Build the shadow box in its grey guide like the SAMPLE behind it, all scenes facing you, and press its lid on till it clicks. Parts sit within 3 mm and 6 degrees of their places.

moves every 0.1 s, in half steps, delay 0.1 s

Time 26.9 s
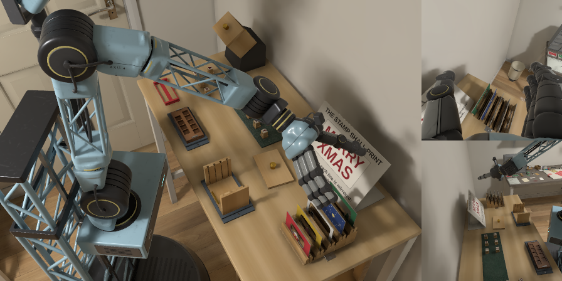C549 R570718412570545444437501422152t500408676i530590678m500590678r470590678e422629435

hold
B496500505
B485500517
B471499533
R493496504 B458498548
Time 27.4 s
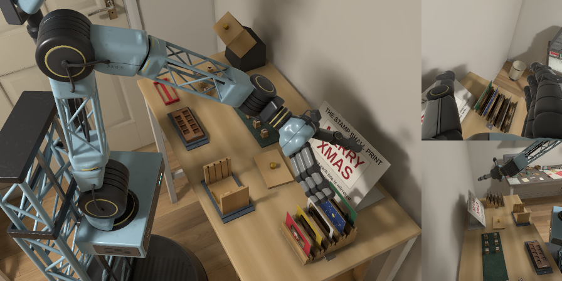C549 R567719417571546447440501420152t500408676i530590678m500590678r470590678e420629436

R496498504 B448497558
B443497564
R499498501 B442497565
B445497562
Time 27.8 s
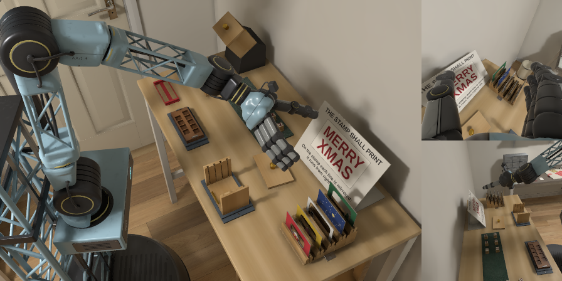C549 R545718448579545459454501411152t500408676i530590678m500590678r470590678e399629440

B452498554
B464498540
R504502496 B478499524
hold
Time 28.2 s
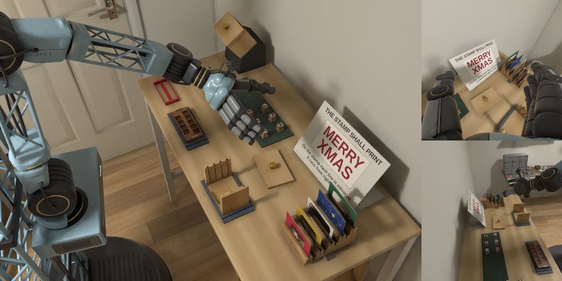C549 R523718471585545471467501405152t500408676i530590678m500590678r470590678e379629442

R506502494
hold
hold
hold
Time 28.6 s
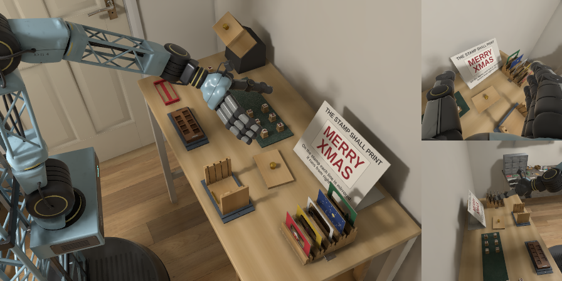C549 R523718470584545472468501405152t500408676i530590678m500590678r470590678e377629442

hold
hold
hold
R501502513t500502500i500498500m500498500r500498500
R506502528500498503500t500506500i500494500m500494500r500494500
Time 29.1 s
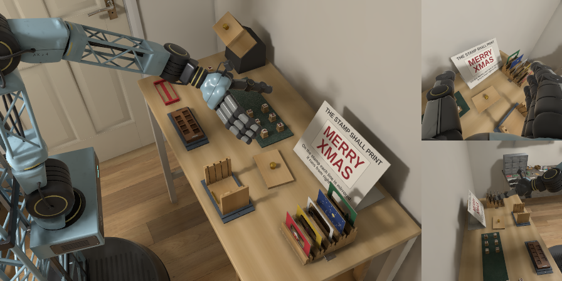C549 R523718470585545472468501405152t500408676i530590678m500590678r470590678e376629442

R510506550499496507500t500509500i500491500m500491500r500491500
R512506564496494510500t500510500i500490500m500490500r500490500
R517510582496492513500t500510499i500490499m500490499r500490499
R519512596496490516500t500508499i500490499m500490499r500490499
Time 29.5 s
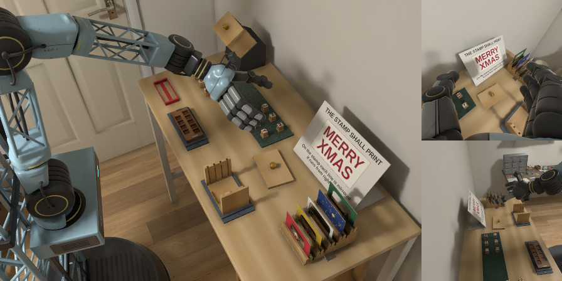C549 R525719482583549473471498404137t500418677i530579679m500579679r470579679e381630444

R521514600494488517500t500507500i500490500m500490500r500490500
R519514602494486520500t500506500i500489500m500489500r500489500
R518516600493486521500t500507500i500489500m500489500r500489500
R519518599493486521500t500508500i500488500m500488500r500488500
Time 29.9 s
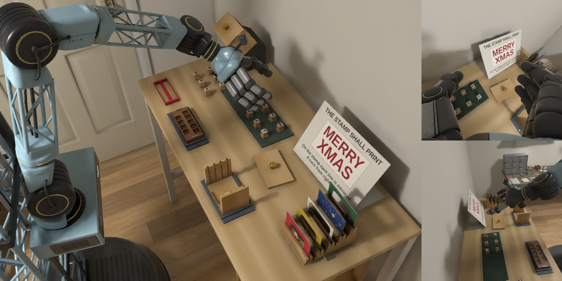C549 R529723503578559478480490403116t500426676i530566678m500566678r470566678e393632451

R519520599494486523500t500508499i500489500m500489500r500489500
R521520598496484521500t500508499i500489500m500489500r500489500
R521520598494484520500t500509500i500489500m500489500r500489500
R521524598494486520500t500510500i500488500m500488500r500488500
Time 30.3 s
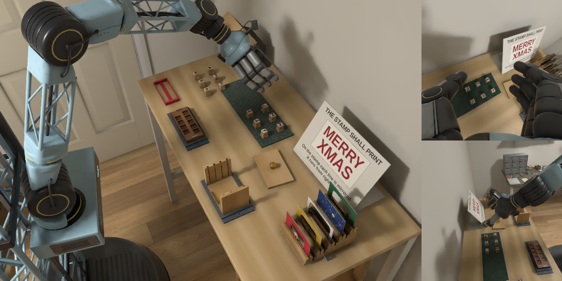C549 R534727523570570482492483402094t500435676i530552678m500552678r470552678e406637459

R521526600494488520500t500511500i500488500m500488500r500488500
R522526599496488518500t500511500i500488500m500488500r500488500
R521528600496488516500t500510500i500488500m500488500r500488500
R521528598497490514500t500510500i500488500m500488500r500488500
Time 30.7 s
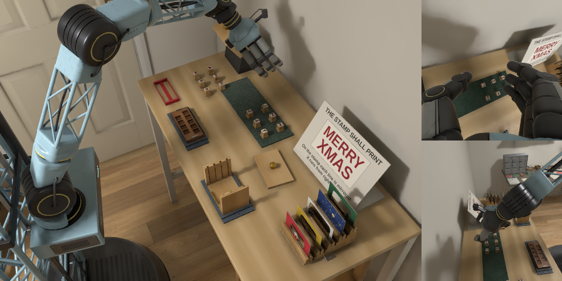C549 R538732545560578485503478402068t500447676i530538678m500538678r470538678e422646469

R518528589499492510500t500511500i500488500m500488500r500488500
R515524572499494504500t500512500i500488500m500488500r500488500
R510518555t500512500i500489500m500489500r500489500
R507512538t500512500i500489500m500489500r500489500
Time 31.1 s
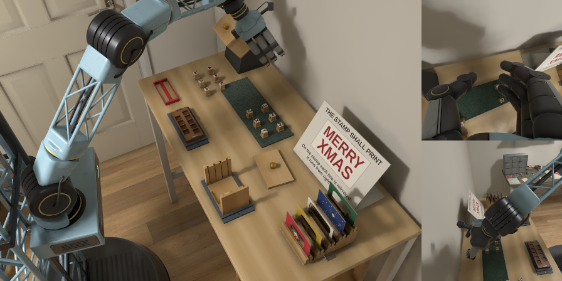C549 R541738562556582486510477403042t500459676i530524678m500524678r470524678e433658480

R506506523501500499500t500512500i500495500m500495500r500495500
R503502511t500512500i500496500m500496500r500496500
R501500504t500512500i500498500m500498500r500498500
Rt500512500
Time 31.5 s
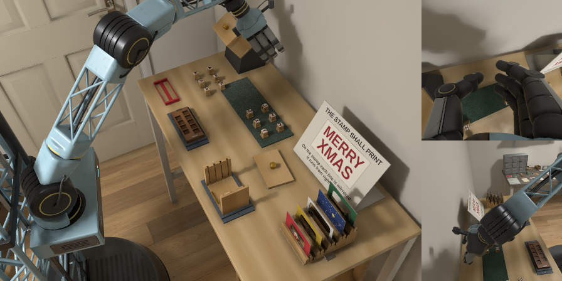C549 R542740567556582486509477403021t500472676i530516678m500516678r470516678e436662485

Rt500502499i500497499m500497499r500497499
Rt500501500i500499500m500499500r500499500
Rt500503500
Rt500503500
R501500493t500501500
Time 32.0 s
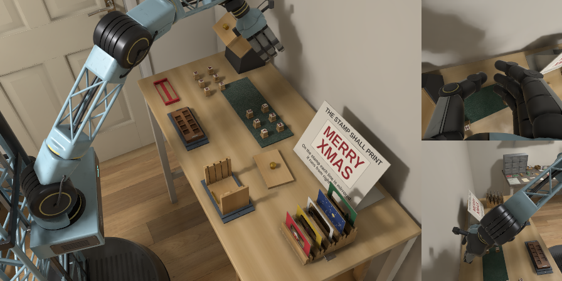C549 R542740567556582486510477403012t500479676i530514678m500514678r470514678e436662485

R503496480497498497500t500502500
R507492462493494493500t500502500
R509488446492490489500
R513486428487484484500e463456460
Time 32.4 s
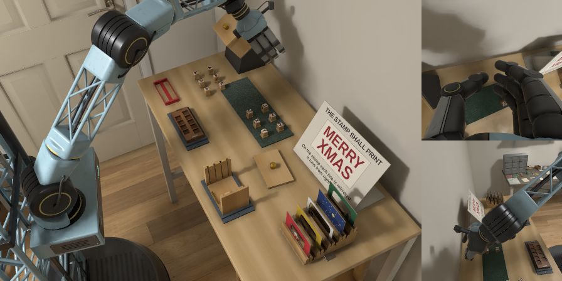C549 R543739563558580485511475404010t500481676i530515678m500515678r470515678e435660482

R517484410483480480500e454450450
R519484397480476480500e449448443
R520484393480472480500
R520486395482468482500
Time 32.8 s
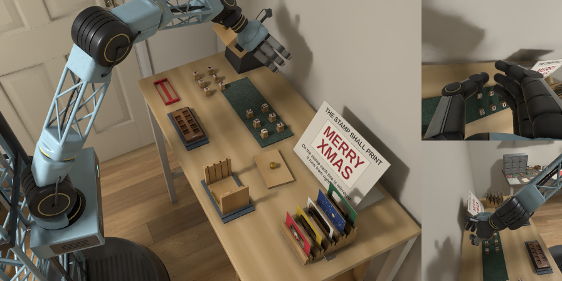C549 R546736548569571485518464408009t500482676i530515678m500515678r470515678e426650473

R520486395480468483500
R522488394480466486500
R522490394482466487500
R522490394483464489500
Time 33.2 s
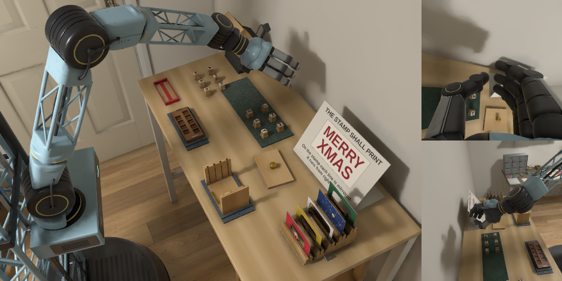C549 R551733523580559494534446423009t500482676i530515678m500515678r470515678e416641460

R522492394483464491500
R523492393482464496500
R523492393482464496500
R523492398482466499500
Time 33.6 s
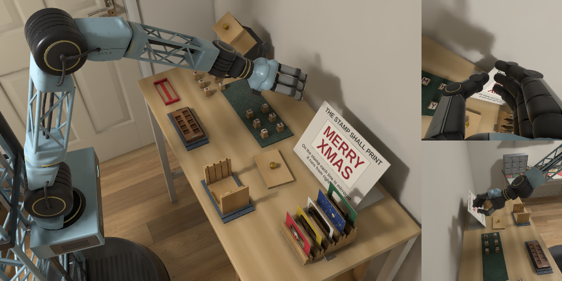C549 R556731502584554508548435441009t500483676i530515678m500515678r470515678e408637449

R519496408484470501500
R520494418486474503500
R523496410483472503500
R524494403482468504500
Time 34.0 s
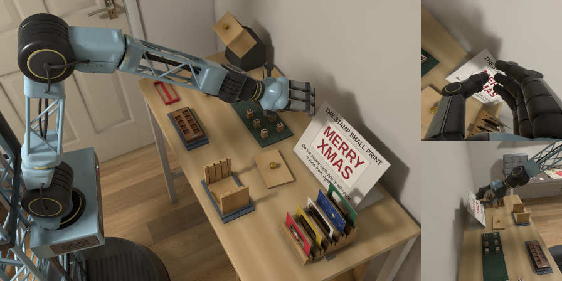C549 R560730482580556520559429462009t500483676i530515678m500515678r470515678e406635442

R526496393479468507500e520506466
R527494391477470508500e527508468
R526496393476470510500e534512475
R526498393476472510500
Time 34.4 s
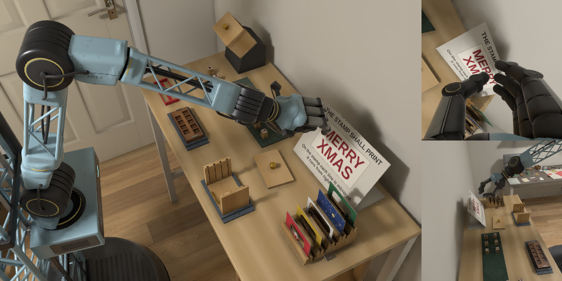C549 R564729461572563528568428487009t500483676i530515678m500515678r470515678e409636436

R527502394474474511500
R529504393474476514500
R527512394476478515500
R526518395476482515500
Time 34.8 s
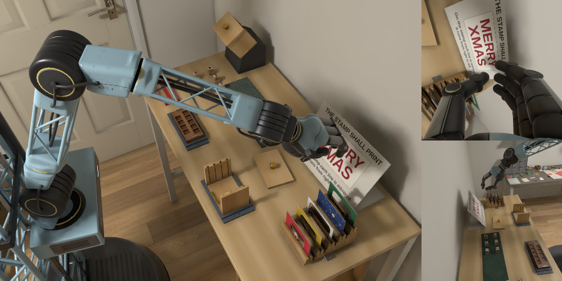C549 R569729439561574529574434514009t500483676i530515678m500515678r470515678e418640432

R523522407480488514500
R520522424483492511500
R514520443487494510500
R511516460490496507500
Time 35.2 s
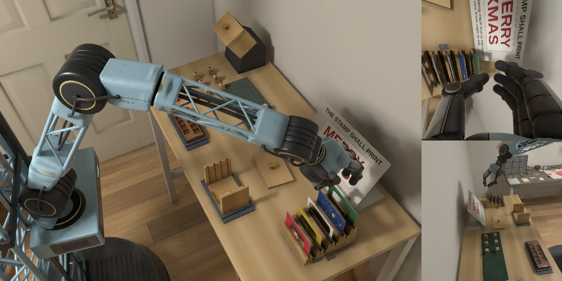C549 R573734419549584524578445531009t500483676i530515678m500515678r470515678e430646427

R507512476
R503506486497500503500
R500502494
hold
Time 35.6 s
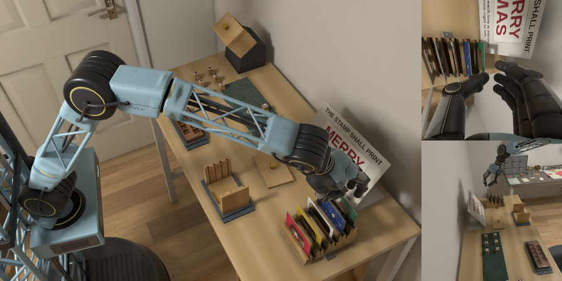C549 R574736413546586521579450535009t500483676i530515678m500515678r470515678e434649426

hold
hold
hold
R503510503497500506500
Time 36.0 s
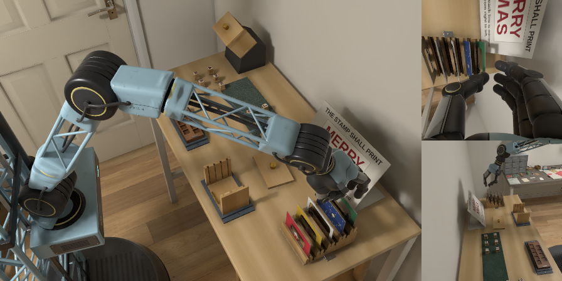C549 R575736413545587521579450535009t500483676i530515678m500515678r470515678e434649426

R504522507493500513500
R510532513490500521500
R510536513489500523500
R508534511490498521500
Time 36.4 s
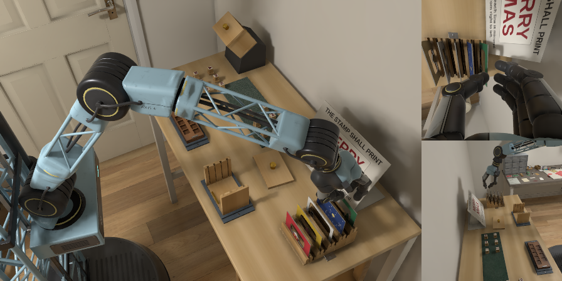C549 R576741414536592516584461537009t500483676i530515678m500515678r470515678e439652428

R506532509493498516500
R504526504496500510500
R501524501
R500518500
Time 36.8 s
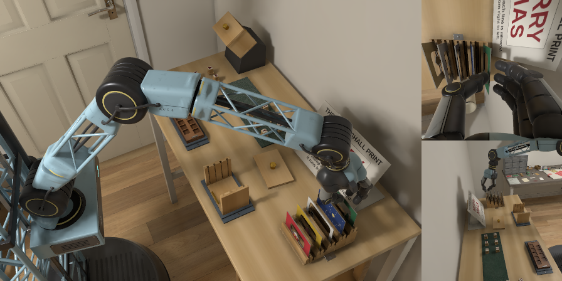C549 R577748416526596512587471540009t500483676i530515678m500515678r470515678e447658431

R499514501t500502500i500498500m500498500r500498500
R499508501t500505500i500495500m500495500r500495500
R499506501i500495500m500495500r500495500
Rt500505500i500495500m500495500r500495500
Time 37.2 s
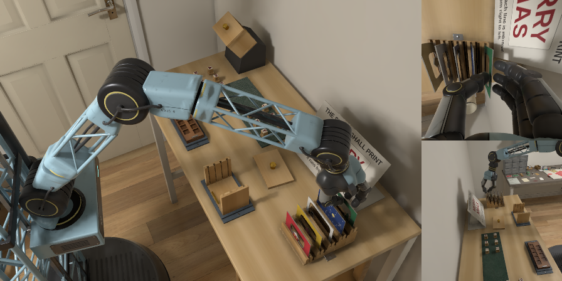C549 R576750416526596512587471539004t500485676i530512678m500512678r470512678e448659431

Rt500505500i500496500m500496500r500495500
Rt500502499i500499499m500499499r500499499
Rt500505497i500498498m500498498r500498498
R501500499t500507496i500497498m500497498r500497498
R503494500496500510500
R504484501491500520500i500496499m500496499r500496499
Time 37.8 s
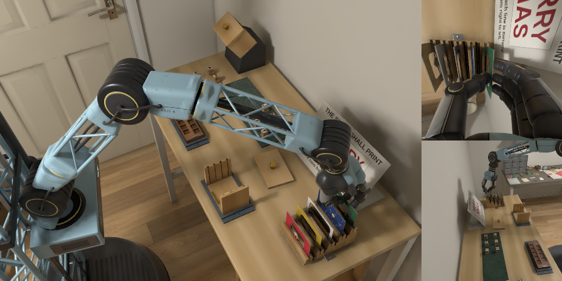C549 R576750416526596512587471540000t500488675i530510678m500510678r470510678e448659431

R506476503490500518500
R501466501493500513500
R496450501
R493442507
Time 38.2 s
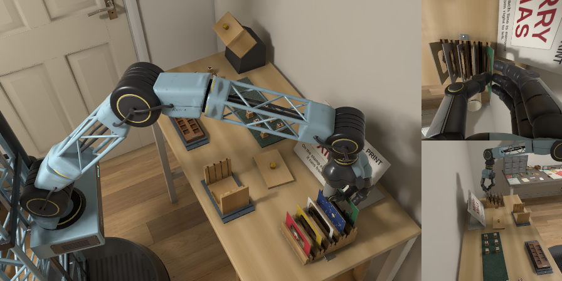C549 R577746416515599507590483541000t500488675i530509678m500509678r470509678e453664433

R476432518
R456428532
R433438546
R418454553e419438532
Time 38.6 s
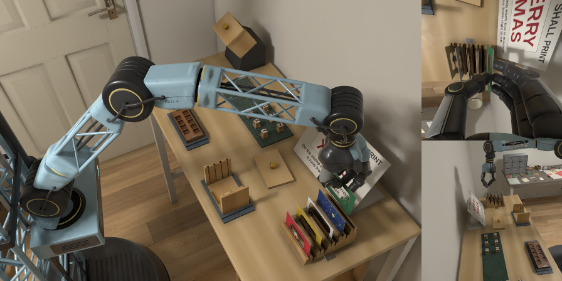C549 R572732420515599507590484541000t500488675i530509678m500509678r470509678e448659435

R406470553
R401480550
R394490543
R392498539
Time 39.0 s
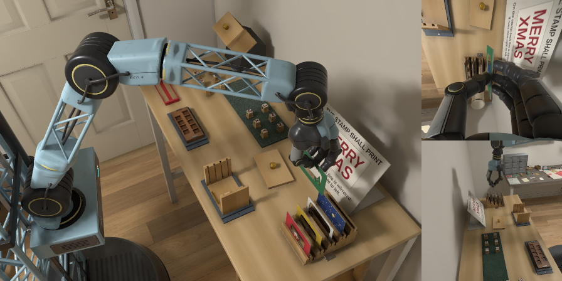C549 R553725431515599507590483541000t500488675i530509678m500509678r470509678e429645441

R392502536
R392506531
R391508526
R390512525
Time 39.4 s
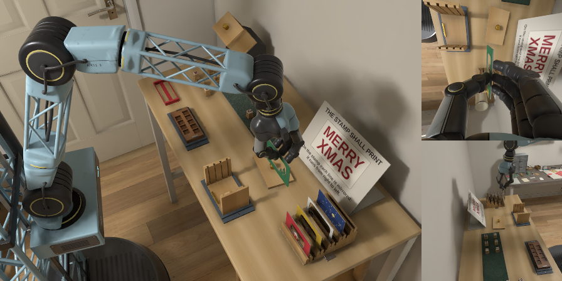C549 R531726438516599507590483540000t500488675i530509678m500509678r470509678e407636441

R391514521
R392518519
R404520517
R421520514
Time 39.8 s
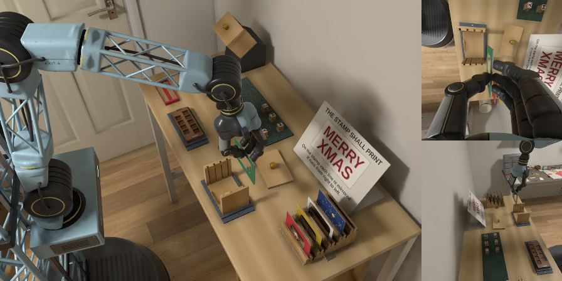C549 R511728443516599507590483540000t500488675i530509678m500509678r470509678e386630438

R443520508
R463520506
R482516504
R492512503
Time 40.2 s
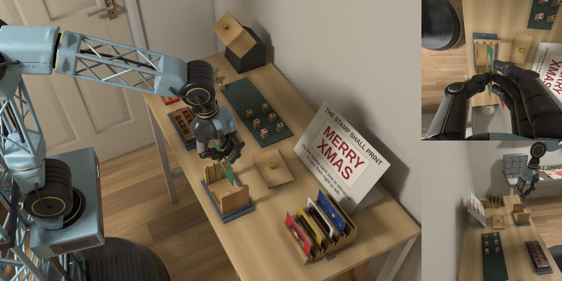C549 R495733445515599507590483540000t500488675i530509678m500509678r470509678e375629436

hold
hold
hold
R500506500
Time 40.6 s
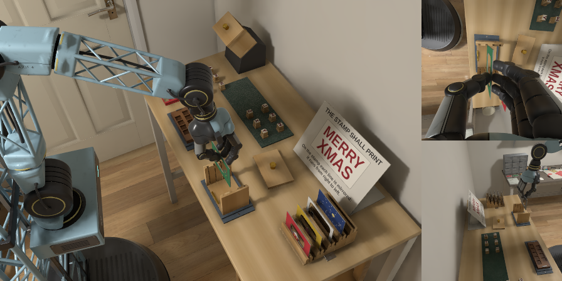C549 R494735446515599507590484540000t500488675i530509678m500509678r470509678e375629436

R499514499
R499516499501500499500
R499514499
R499514499
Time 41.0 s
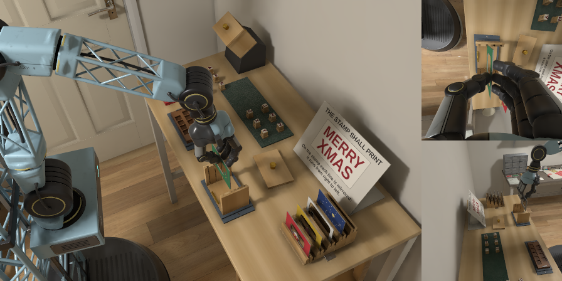C549 R494738446515599508590483540000t500488675i530509678m500509678r470509678e375629436

R501516499
R501518499
R500522500
R499530501
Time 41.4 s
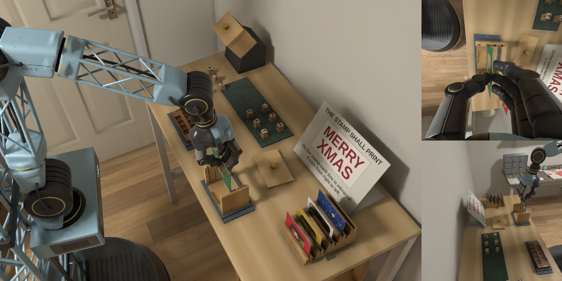C549 R494741445515599508590483540000t500488675i530509678m500509678r470509678e376629436

R500540500
R500554500
R500566500
R500566500
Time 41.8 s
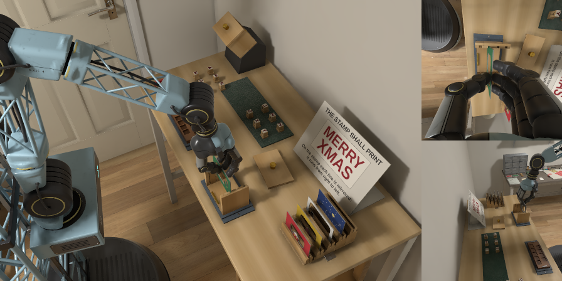C549 R494751446515599508590483540000t500488675i530509678m500509678r470509678e380629437

R497556500t500505498i500498499m500498499r500498499
R500538500t500502500i500499500m500499500r500499500
R500524500t500499500i500501500m500501500r500501500
R500512500
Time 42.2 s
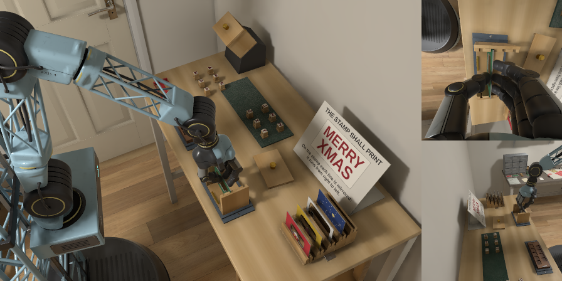C549 R494761446515599507590483540000t500487676i530509678m500509678r470509678e386630439

Ri500501500m500501500r500501500
R500502500t500499500i500501500m500501500r500501500
R500500500t500498500i500502500m500502500r500502500
R500498500
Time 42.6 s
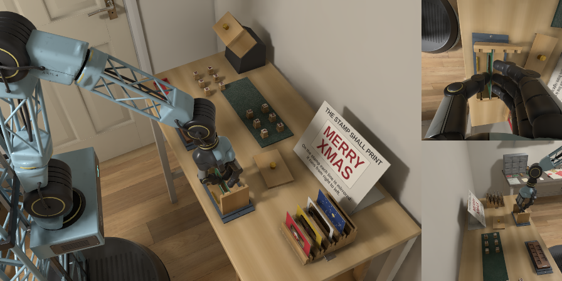C549 R494763446515599507590483540002t500486676i530511678m500511678r470511678e387630439

R500494500
Ri500502500m500502500r500502500
R500498500
hold
hold
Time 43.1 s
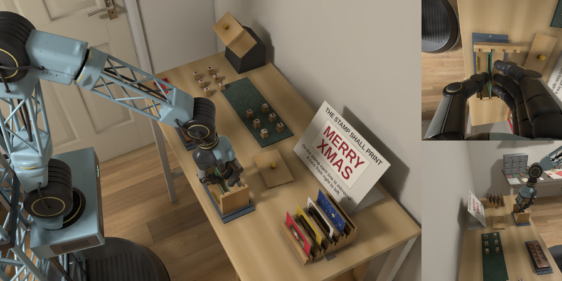C549 R494762446515599508590483540005t500484676i530513678m500513678r470513678e387630439

R500494500
R500488500
R500480500
R501474499501500499500t500499500i500502500m500502500r500502500
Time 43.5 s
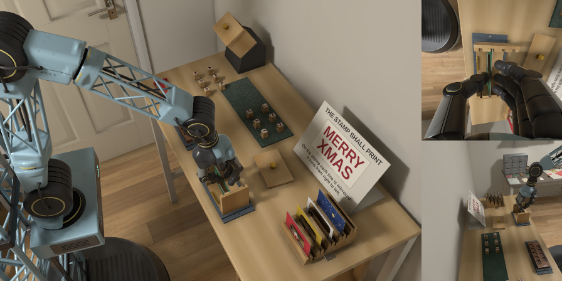C549 R494760446515599508590483540006t500484676i530513678m500513678r470513678e386630439

R513468493501500496500
R527464487503500494500
R551466478504500493500t500499500
R572468468504500490500
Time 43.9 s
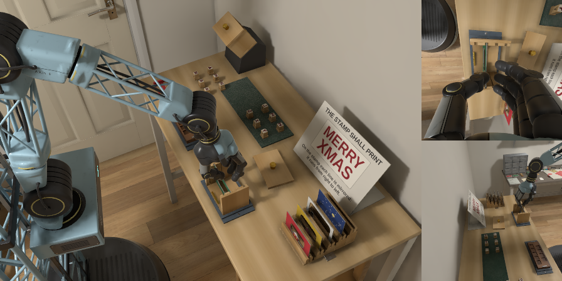C549 R498753444518598509589480540008t500483676i530515678m500515678r470515678e384630438

R586474459504500490500
R594478458506500489500
R598480457504500487500
R599482455506500486500
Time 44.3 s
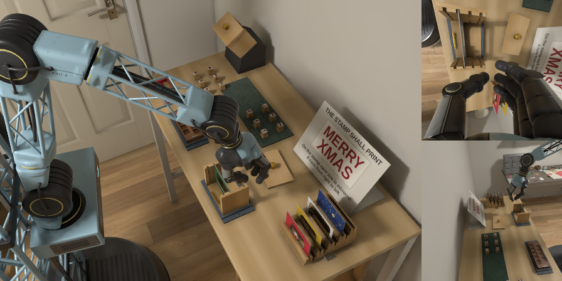C549 R514748437524596512588473539009t500483676i530515678m500515678r470515678e393631438

R598484457506500486500
R599488455506500486500
R599488455506500486500
R599490455506500486500
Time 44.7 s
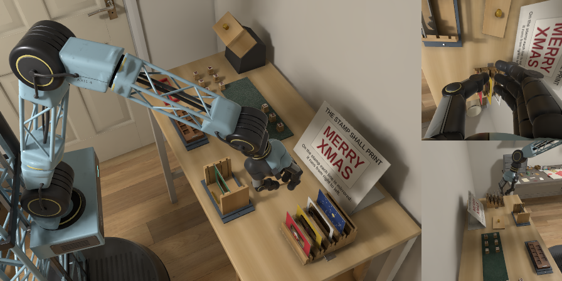C549 R537744426533593516585463538009t500483676i530515678m500515678r470515678e407635437

R599492455506502486500
R598496457506502486500e567532485
R588500461504500487500
R574504466503500489500
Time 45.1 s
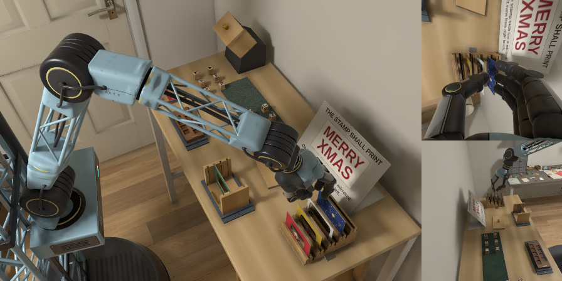C549 R557743417541589519581455537009t500483676i530515678m500515678r470515678e422642433

R552510476503500492500
R535514485501500493500
R518512493
R507508499
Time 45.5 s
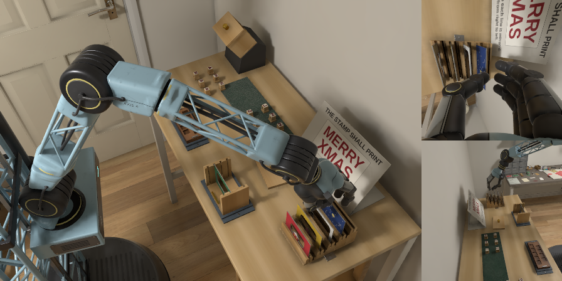C549 R568745412545587521579451536009t500483676i530515678m500515678r470515678e432647430

R500504500501500499500
R500502500
hold
hold
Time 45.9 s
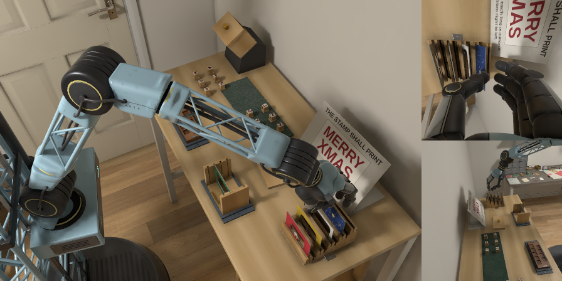C549 R568746412545587521579450536009t500483676i530515678m500515678r470515678e432648429

R501506501496502510500
R503514500490502521500
R506522503487500527500
R504524501486500525500
